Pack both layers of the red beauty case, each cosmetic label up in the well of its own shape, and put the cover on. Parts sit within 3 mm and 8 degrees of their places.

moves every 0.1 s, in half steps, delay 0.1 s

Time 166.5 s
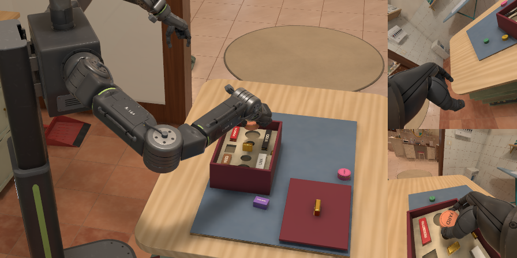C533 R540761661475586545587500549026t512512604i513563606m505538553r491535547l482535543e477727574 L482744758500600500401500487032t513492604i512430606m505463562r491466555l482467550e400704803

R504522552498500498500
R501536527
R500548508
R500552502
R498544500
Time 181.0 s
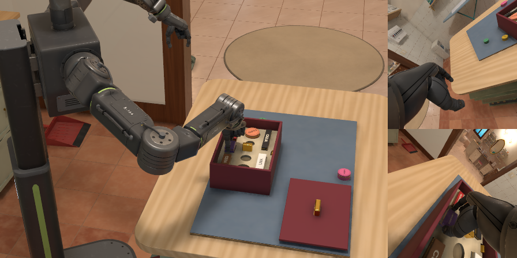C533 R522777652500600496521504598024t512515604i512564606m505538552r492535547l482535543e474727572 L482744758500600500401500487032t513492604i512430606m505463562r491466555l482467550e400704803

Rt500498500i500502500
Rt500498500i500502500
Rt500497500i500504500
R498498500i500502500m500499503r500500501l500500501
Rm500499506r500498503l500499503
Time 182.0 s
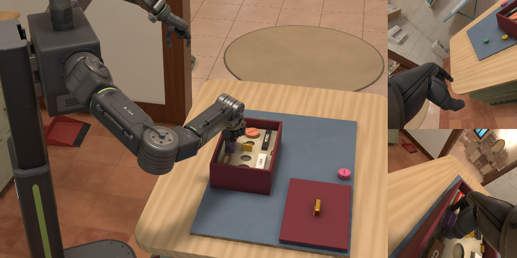C533 R522776652500600496521504598029t512511604i512568606m505537561r492534552l482533548e474726572 L482744758500600500401500487032t513492604i512430606m505463562r491466555l482467550e400704803

R500438508m500500501r500500502l500500501
R511440525500498500500r500500502l500500501
R525454550500494500500
R542474579502492500500
R555490604502488500500e574528600
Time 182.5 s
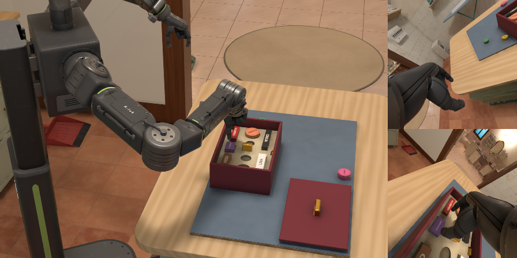C533 R524766655500600496520504598029t513511605i512568606m505537562r492534555l482533549e478726575 L482744758500600500401500487032t513492604i512430606m505463562r491466555l482467550e400704803

R564496622502488498500e579522619
R568498631502486498500
R568498633504486499500
R568498633504486499500
R565500627505486497500
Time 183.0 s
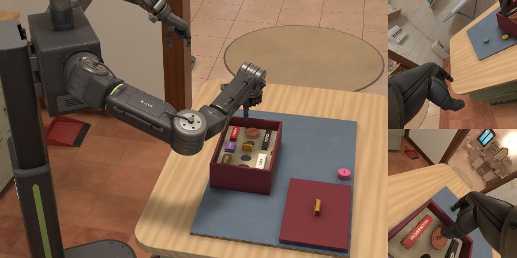C533 R538765681499600497511503599029t513511605i512568606m505537562r492534555l482533550e493730600 L482744758500600500401500487032t513492604i512430606m505463562r491466555l482467550e400704803

R561506618503488496500
R547520593503490496500
R534536566503494496500
R517556536
R508570514
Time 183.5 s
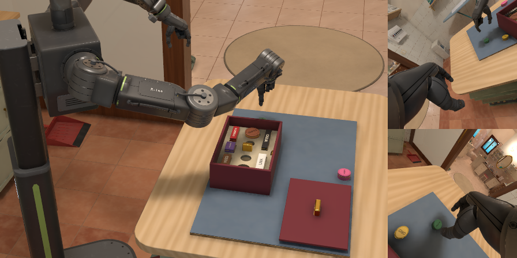C533 R551769705499600500501500600029t513511605i512568606m505537562r492534555l482533550e499730632 L482744758500600500401500487032t513492604i512430606m505463562r491466555l482467550e400704803

R502576502
R500568498
R498552498
R498534498
hold
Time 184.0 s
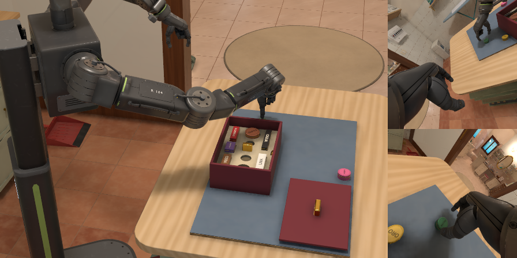C533 R551782707500600500501500600029t513511605i512568606m505537562r492534555l482533550e497735635 L482744758500600500401500487032t513492604i512430606m505463562r491466555l482467550e400704803

hold
hold
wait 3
R497498495
hold
hold
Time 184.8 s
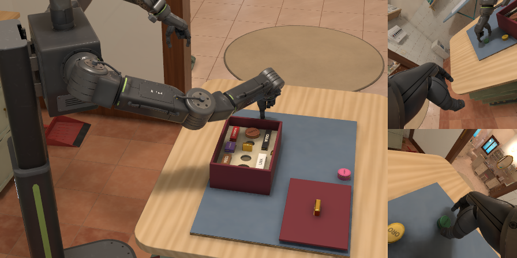C533 R551784706500600500502500600029t513511605i512568606m505537562r492534555l482533550e497736635 L482744758500600500401500487032t513492604i512430606m505463562r491466555l482467550e400704803

hold
R498498498
hold
R498500498
R498512498
R498522498
R498526500
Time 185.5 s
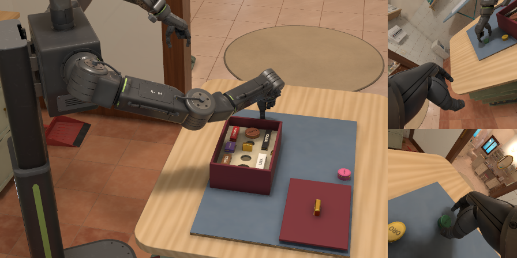C533 R552785706500600500501500600029t513511605i512568606m505537562r492534555l482533550e497736635 L482744758500600500401500487032t513492604i512430606m505463562r491466555l482467550e400704803

R498520500
R498512498
hold
R496500497
hold
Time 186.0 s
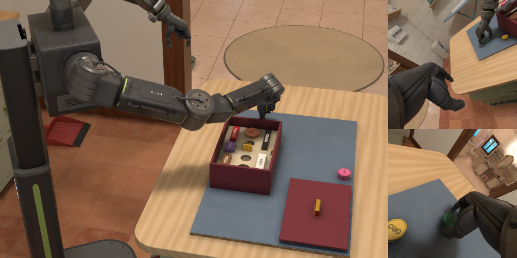C533 R552789706500600500501500600029t513511605i512568606m505537562r492534555l482533550e496737637 L482744758500600500401500487032t513492604i512430606m505463562r491466555l482467550e400704803

hold
Rt500503500i501497500
Rt500505500i501495500
Ri500495500
Rt500504500i500495500
Rt500504500i500494500
Rt500504500i500494500
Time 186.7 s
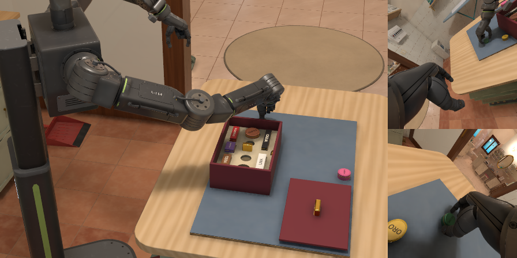C533 R552789706500600500502500600021t513516605i513562606m505537562r492534555l482533550e496737637 L482744758500600500401500487032t513492604i512430606m505463562r491466555l482467550e400704803

Rt500504500i500494500
Rt500504500i500494500
Rt500502499i500496499
Rt500507499i501492498m500500498r500500499l500500499
R498496498t501511498i502489497m500500497r500500497l501500498
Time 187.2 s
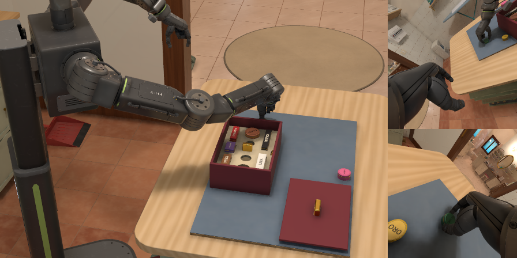C533 R552789706500600500502500600016t513518605i513557606m505537562r492534555l482533550e496737637 L482744758500600500401500487032t513492604i512430606m505463562r491466555l482467550e400704803

R498486498
R496470497t500513497i501488497m500500497l501500498
R495444493r500500498l500500498
R494418487500498500500t501513497m500500497r500500498e516466472
R488396465502496502500i502487496r500500498l500500498e516462450
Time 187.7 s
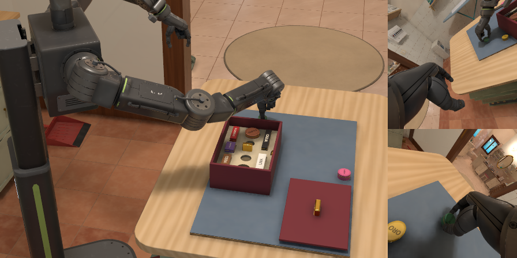C533 R551783706501600500502500600015t513520604i512557606m505537558r492534552l482533547e497735634 L482744758500600500401500487032t513492604i512430606m505463562r491466555l482467550e400704803

R483388440501494504500m500500497r500500498e514458429
R474400403503492507500r500500498l500501498e506460397
R468422373503488507500m500500498r500501498e498454375
R461452354502486509500e484456364
R459476345502486511500m500501498l500501499e471464368
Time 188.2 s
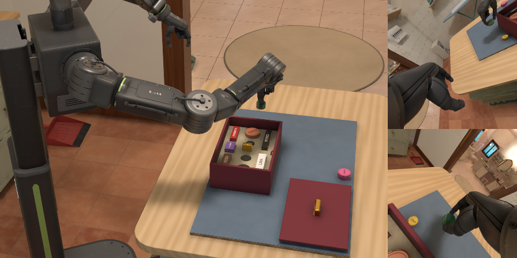C533 R547763689499600501496499600015t513519605i513556605m506537554r492534548l482534544e498726610 L482744758500600500401500487032t513492604i512430606m505463562r491466555l482467550e400704803

R457492345502486511500e463468379
R457498345502486511500t500513497r499501499l500501499e455472387
R459498347502486511500e451470399
R462500352502486511500e450472413
R466502373502488509500e455472430
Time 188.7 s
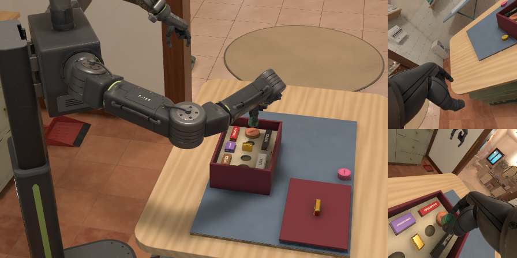C533 R539761656493600503486496599015t513520605i513556605m506538553r491535547l482535543e488719585 L482744758500600500401500487032t513492604i512430606m505463562r491466555l482467550e400704803

R473506399500490508500e466480453
R482518435
R491534464499496504500
R495550485
R497556495
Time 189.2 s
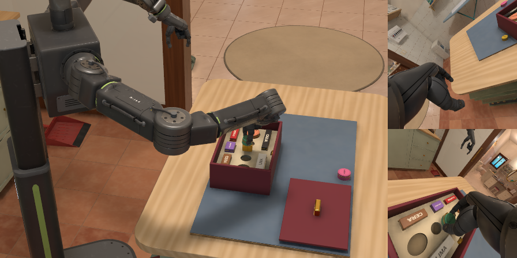C533 R534765639488599503481495598015t513520605i513556605m506538553r491535547l482535543e483718578 L482744758500600500401500487032t513492604i512430606m505463562r491466555l482467550e400704803

R496548499
R498532500
R496516499
R498506500
hold
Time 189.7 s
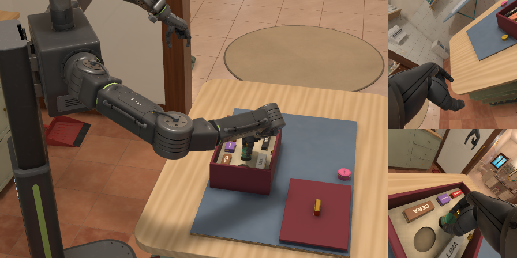C533 R534773639488599503481495598015t513520605i513556605m506538553r491535547l482535543e483720579 L482744758500600500401500487032t513492604i512430606m505463562r491466555l482467550e400704803

hold
hold
hold
R498498502
R497498504
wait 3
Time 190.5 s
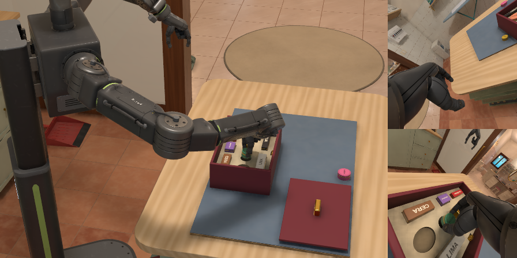C533 R534774639488599503481495598015t513520605i513556605m506538553r491535547l482535543e483720579 L482744758500600500401500487032t513492604i512430606m505463562r491466555l482467550e400704803

R496502501
R494506501
R494510501
R496512501
R498508500
R500504500500500498500
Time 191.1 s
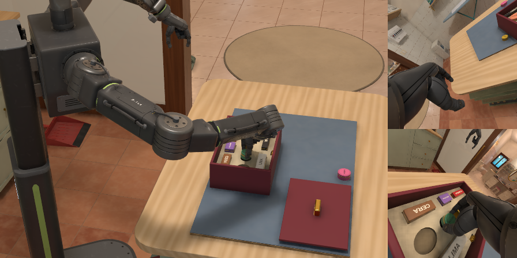C533 R534775639488599503481495598015t513520605i513556605m506538553r491535547l482535543e483721579 L482744758500600500401500487032t513492604i512430606m505463562r491466555l482467550e400704803

R498502500500500492500
R496502501497500485500
R492502500496500481500
R492504500496500481500
R492502500
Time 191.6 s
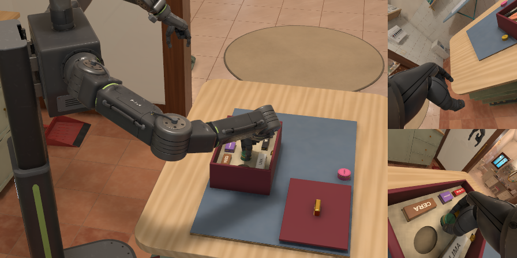C533 R534776639495600501480498598015t513519605i513556605m506538553r491535547l482535543e482721578 L482744758500600500401500487032t513492604i512430606m505463562r491466555l482467550e400704803

R496502501499500494500
hold
hold
hold
Rt501510498i501491498
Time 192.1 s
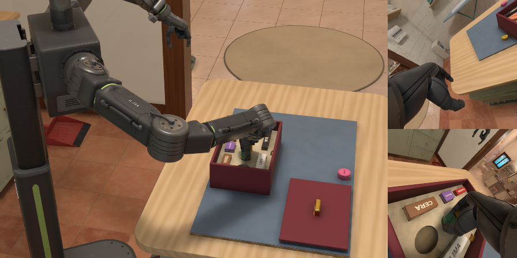C533 R533777639501600500480500598015t513519605i513556605m506538553r491535547l482535543e480720576 L482744758500600500401500487032t513492604i512430606m505463562r491466555l482467550e400704803

R496498499t500503499i500497499
Rt500499500i500501500
Rt500499500i500501500
Rt500498500i500502500
Rt500498500i500502500
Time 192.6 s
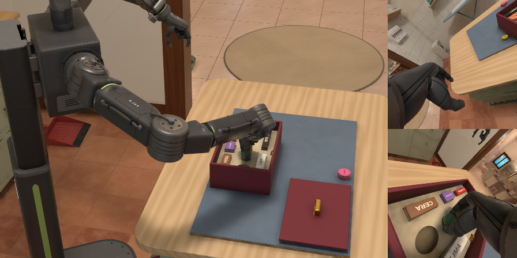C533 R533777639501600500480500598018t513518605i512558605m506538553r491535547l482535543e480720576 L482744758500600500401500487032t513492604i512430606m505463562r491466555l482467550e400704803

Rt500496500i500504500
Rt500498500i500504500m500499503r500499502l500499501
Rm500499506r500499505l500498504
Rm500499506
R498496502
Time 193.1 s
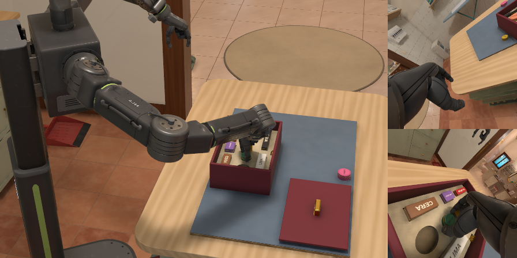C533 R533777639501600500480500598022t512515605i512562605m506537556r491534549l482534544e480720576 L482744758500600500401500487032t513492604i512430606m505463562r491466555l482467550e400704803

R498490502i500502500r500500502
R498480502l501500501
R498462500
R498444500i500502500
R498424500t500501500i501500500m500500501r500500501l500500501
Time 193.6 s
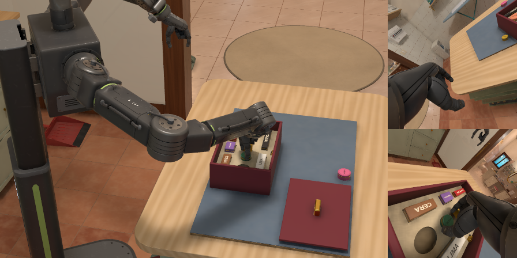C533 R533774639500600500480500598023t512515605i512563605m505537559r491534553l482533547e480719575 L482744758500600500401500487032t513492604i512430606m505463562r491466555l482467550e400704803

R498412502i500499500m500500502
R498406500i500499500m500500503r500500501l500500501e502470498
R498412500r500500501l500500501e504472501
R496438499e502480500
Rr500500501l500500501
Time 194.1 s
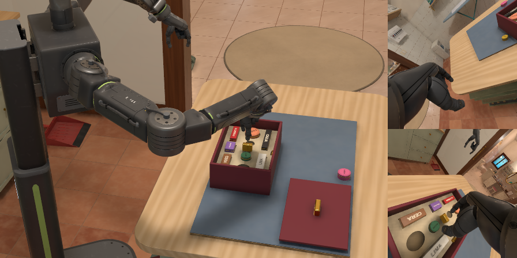C533 R533755639501600500481500598022t512516605i513563605m505536562r492534555l482533549e480713574 L482744758500600500401500487032t513492604i512430606m505463562r491466555l482467550e400704803

hold
hold
hold
R498504500e504504503 L498504500e502506500
R498516500e504516503 L498516500e502518500
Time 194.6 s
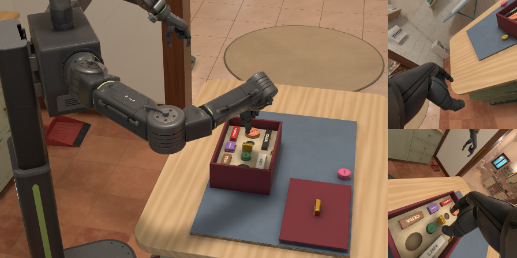C533 R533753639501600500480500598022t512516605i513563605m505536562r492534555l482533550e480713574 L482744758500600500401500487032t513492604i512430606m505463562r491466555l482467550e400704803

R498530500e504532503 L498530500e502534500
R498538502e502540502 L498538500e500540500
R498532502e504534503 L498532500e502538500
Re500522502 Le500518500
R498504500
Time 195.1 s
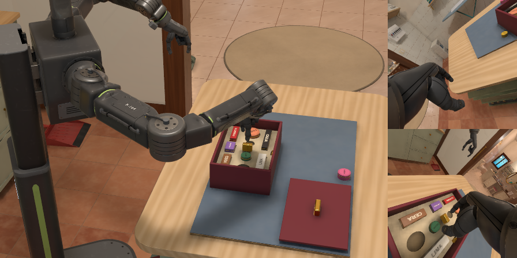C533 R533759639500600500480500598022t512516605i513563605m505536562r492534555l482533550e480719574 L482750758500600500401500487032t513492604i512430606m505463562r491466555l482467550e400710803

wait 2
R498500500
hold
R498500502500502498500t500499500i500501500
R498498512499508496500
R497498526499518494500
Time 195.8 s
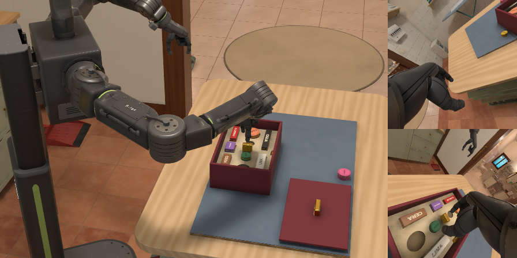C533 R533759640501600500481500598022t512515605i513563605m505536562r492534555l482533550e480720574 L482751758500600500401500487032t513492604i512430606m505463562r491466555l482467550e400710803

R497498548498534489500
R496500571497550483500 L498500502
R496500591496562479500
R498498606494570476500
R498498614492574476500
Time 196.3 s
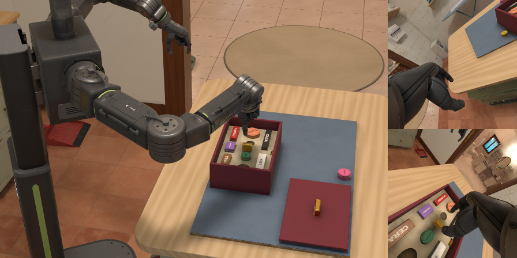C533 R533760652510599495513504599023t512515605i513564605m505536562r492534555l482533550e481719576 L482751758500600500401500487032t513492604i512430606m505463562r491466555l482467550e400710803

R499496618489576475500e563490575
R499496618487578475500
R502496616484578477500e580478634
R500496614484574478500e573458657
R500496604483568482500e559430668
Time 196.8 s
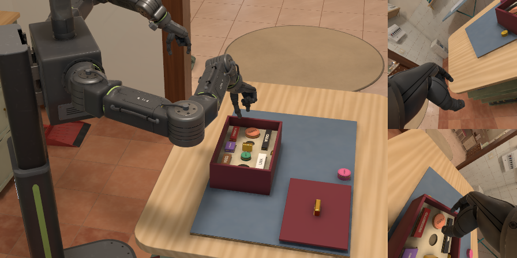C533 R534760674517596478560507579023t512515605i513564605m505536562r492534555l482533550e493718592 L482751758500600500401500487032t513492604i512430606m505463562r491466555l482467550e400711803

R500496584484556487500e536412652
R503498560486542489500e516416627
R502506533491526492500e503440578
R500520512e499468545
R500542502e499484528
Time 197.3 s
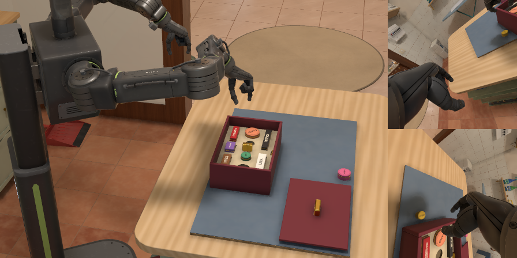C533 R534761691514591461587507549023t512515605i513564605m505536562r492534555l482533550e500701623 L482751759500600500401500487032t513492604i512430606m505463562r491466555l482467550e400711803

R501560496e499488526
R500578498e500494533
R498584498e504512533
R498582498e506528524
R496568497e506536520
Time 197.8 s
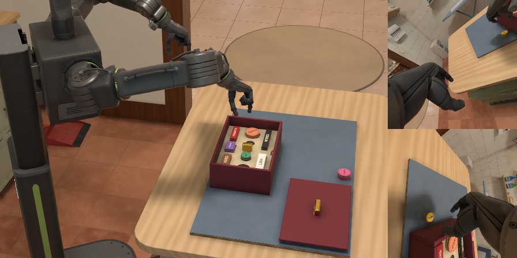C533 R535774691514591461587507548023t512515605i513564605m505536562r492534555l482533550e500700628 L482751758500600500401500487032t513492604i512430606m505463562r491466555l482467550e400711803

R498550498e504530509
R496532497e503520507
hold
hold
hold
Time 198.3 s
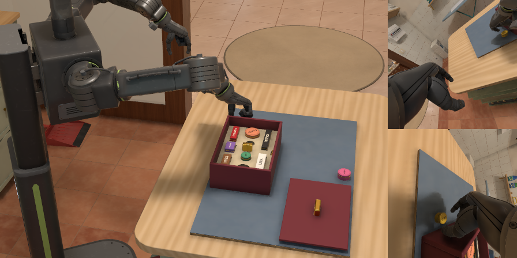C533 R534784691514591461587507548023t512515605i513564605m505536562r492534555l482533550e501705630 L482751758500600500401500487032t513492604i512430606m505463562r491466555l482467550e400711803

hold
hold
R500500498
R501500496
hold
hold
R498498498
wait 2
R498512500
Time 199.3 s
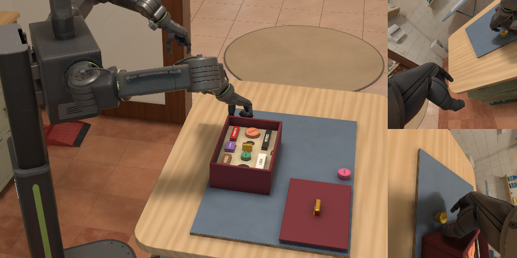C533 R534784691514591461587507548023t512515605i513564605m505536562r492534555l482533550e501706630 L482751758500600500401500487032t513492604i512430606m505463562r491466555l482467550e400711803

R498524500
R498528500
R500522500
R498512498
hold
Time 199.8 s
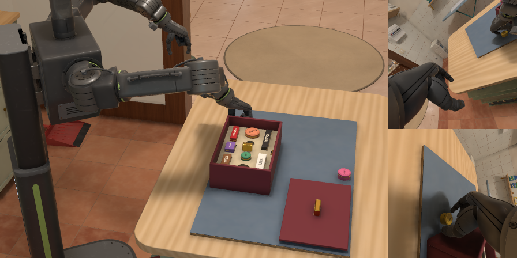C533 R535789691514591461587507548023t512515605i513564605m505536562r492534555l482533550e502708631 L482751758500600500401500487032t513492604i512430606m505463562r491466555l482467550e400711803

hold
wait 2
Rt500505500i500495500
hold
Rt500505500i500495500
Rt500504500i500495500
